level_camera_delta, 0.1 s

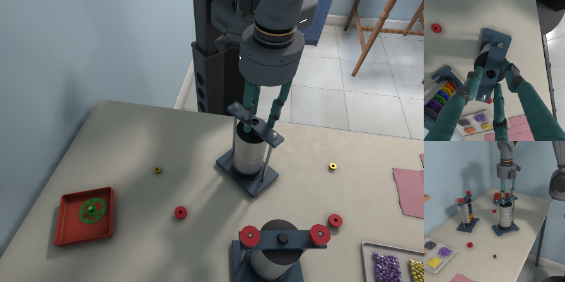R 89 440 376, -1 100 0, -19 0 98, 43. Base. Camera 657, -2 81 59, 100 2 0

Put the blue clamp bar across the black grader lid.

R500509500500500500486 B500500500
